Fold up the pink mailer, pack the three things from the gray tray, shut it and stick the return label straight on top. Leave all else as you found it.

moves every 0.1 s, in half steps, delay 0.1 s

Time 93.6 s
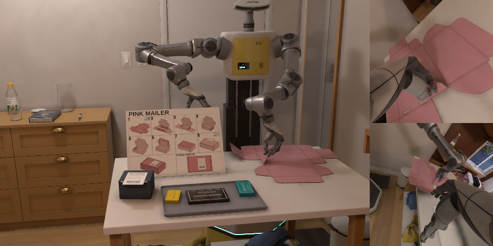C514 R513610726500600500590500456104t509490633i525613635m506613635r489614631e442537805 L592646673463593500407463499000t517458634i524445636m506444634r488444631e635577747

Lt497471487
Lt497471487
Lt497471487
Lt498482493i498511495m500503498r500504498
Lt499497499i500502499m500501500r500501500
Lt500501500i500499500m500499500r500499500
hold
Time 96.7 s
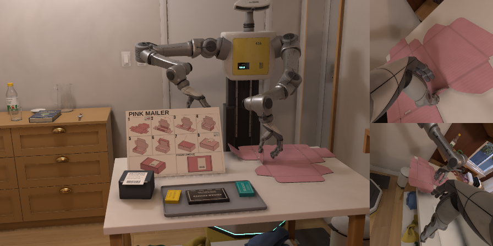C514 R513610726500600500590500456104t509490633i525613635m506613635r489614631e442537805 L592646673463593500407463497046t513480634i525419636m506418635r489418631e634576747

R506500501 L503448505498500501500
R525508495500496500500 L507436510497506499500
R550518485500492500500 L512442518496512498500
R575530475498488501500 L518462529495522496500e564500490
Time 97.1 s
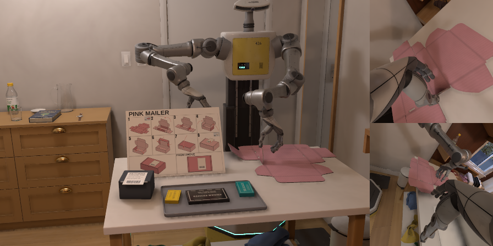C514 R516612725501600500590500457104t509490633i525613635m506613635r489614631e443543801 L593636674463593499407463500045t514480634i525419636m506418635r489418631e642576746

R589536468498486501500 L523484540494532495500e583496489
R600540465500486500500 L527496547493538493500e588492493
R600538465500486500500 L528498548491538494500e576500501
R599538468498484501500 L530498550490538492500e569508509
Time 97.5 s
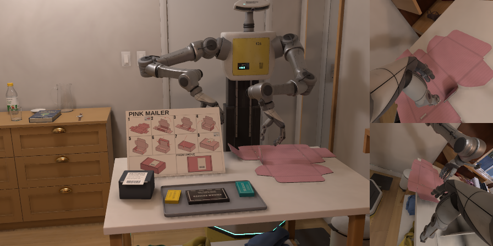C514 R532619719500600501594500465104t509490633i525613635m506613635r489614631e450558790 L596633681467594500407468519045t514480634i525419636m506418635r489418631e656576745

R597538468497484499500 L528500551492538491500e563508510
R597540468497484499500 L526500548493538493500
R597540468497486499500 L526498545493538493500
R598540467497486499500 L527498547490538492500
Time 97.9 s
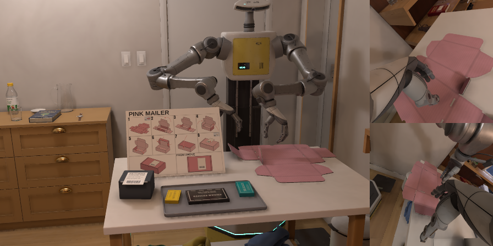C514 R552627712500600500597500476104t509490633i525613635m506613635r489614631e463572775 L602633690473596502414475545045t514480634i525419636m506418635r489418631e670578747

R598540467500486500500 L527498547490538492500
R597538468500484500500 L527498547490538492500
R598538467497484499500 L527500547491536494500e555488513
R597540465497486499500 L526500548491536494500
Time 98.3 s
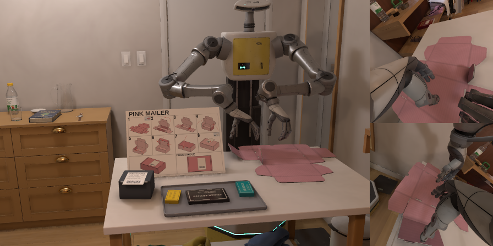C514 R575637703500600501599500488104t509490633i525613635m506613635r489614631e486583759 L608633701480598500431485571045t514480634i525419636m506418635r489418631e685577751

R597540465497486499500 L526498548492538491500
R596540466497486499500 L527498547492538491500
R592540468497486499500 L527498547491536494500
R573542476499490498500 L527498550491536494500
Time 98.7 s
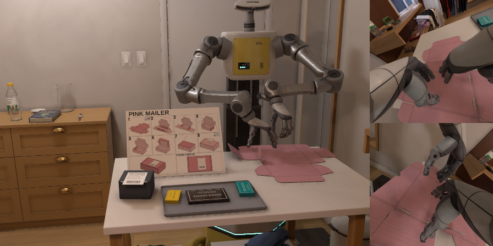C514 R592645697500600501600500497104t509490633i525613635m506613635r489614631e501585751 L613633709485599499449493586045t514480634i525419636m506418635r489418631e693575754

R549544483499492498500 L527498550490538492500e554496529
R522542493 L526498548490538492500e551494528
R506536498 L523498547490536492500e550486527
R495524503 L523498547490536492500e550482527
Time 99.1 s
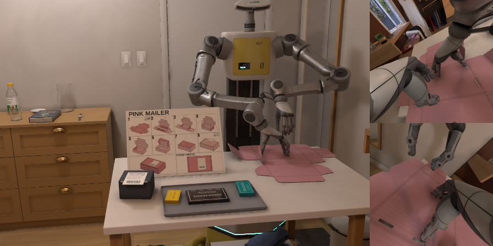C514 R604654693500600501600500504104t509490633i525613635m507612635r489614631e516588747 L618633718489599495473502596045t514480634i525419636m506418635r489418631e704574759

R495522503 L524502546490538492500e551480528
Rm500502502 L527504542491538494500
L527500542491536494500
Rm499503502 L528500544491536494500
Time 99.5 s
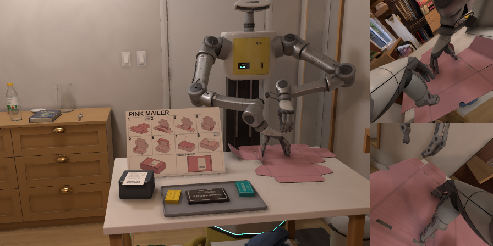C514 R604654693503600499600497504104t509489633i525613635m507611634r489614631e516589748 L624633729493599488503512599045t514480634i525419636m506418635r489418631e717569767

L525500543493536493500
Rm498504502 L520500537494530495500e538474527
L516500528495522496500e528478520
L509500513496512498500
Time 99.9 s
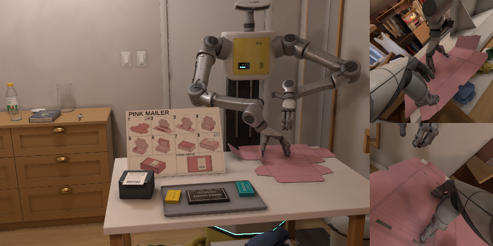C514 R604654693503600499600497504104t509489633i525613635m507611635r489614631e516589748 L628633737495599484525517595045t514480634i525419636m506418635r489418631e723566772

Rm498505502
hold
Rm498506501
hold
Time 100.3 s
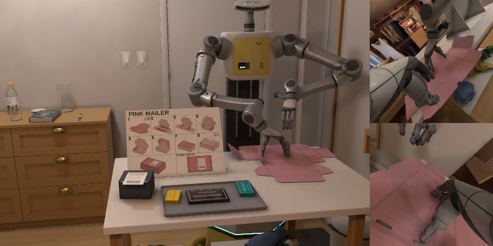C514 R604654693504600499600496504104t509489633i525613635m507611635r489614631e516589748 L630633738495598483530518594045t514480634i525419636m506418635r489418631e725565774

Rm497507501
hold
L499502496
Rm497508501
Rt500501500
Rm497508500
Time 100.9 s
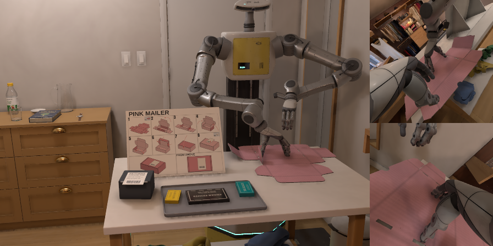C514 R604654693504600499600496504104t509490633i525613635m507611636r489614631e516589748 L629633738495598483530518594045t514480634i525419636m506418635r489418631e725565774

Rm497509500
R497522502 Li500499500
Lt499505501i498492501m500509496r500504499
Lt497515502i495482502m499524482r499522489
Rt500501500m497509499 Lt496522501i493475500m500533460r500537467
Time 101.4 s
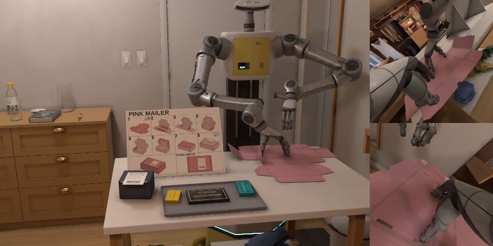C514 R604654693504600499600496504104t509490633i525613635m507612636r489614631e516589748 L629633738495598483530518594046t513481634i525417636m506420634r489419631e725565774

Rt500502500 Lt497523498i494478497m500522458r500532449
Lt498516497i496488497m501510469r502516457
Rt500503501 Lt499508498m501501485r501502478
Rt501504501 Lm501501492r501501493
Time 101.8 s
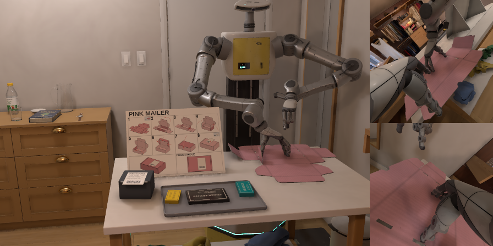C514 R604654693503600499600497504104t509489632i525613635m506615635r489614631e516589748 L630633738495598483530518594069t509507634i517391635m506452588r489458581e725565774

Rt501505501m498504501 Lr500499495
L498502501t500498501i499503501m500500498
Rm498503501 L493508500498500501500t501494501i500507501
Rm498502501 L490516500496498501500t502491501i500510501
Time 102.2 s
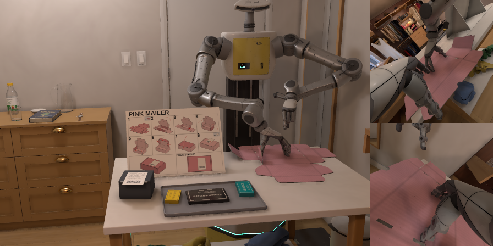C514 R604654693503600499600497504104t509490632i525613635m506616635r489614631e516589748 L629633738495598483530518594073t509510633i516389635m507453581r489457572e725565774

L489518498494496502500t501491500i500510500
Rm498501501 L489518498494496502500i500510500
Rm499500501 L487518499494496502500i500510496
Rm499500502 L487520499494498502500t501497499i500510493
